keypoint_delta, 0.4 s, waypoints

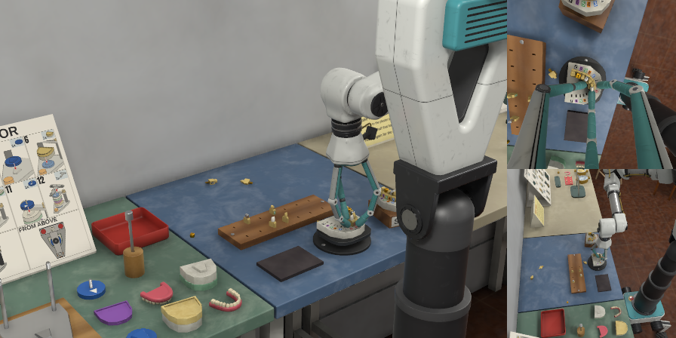R 192 810 1503, 7 100 4, 29 1 -96, 17, tips 0 -18 199, 15 10 200, -7 4 199. Base. Camera 869, 0 42 91, 100 1 0

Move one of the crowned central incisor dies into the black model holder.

R500500500497500511503500489t500498500i502500500m488506501 B500500500
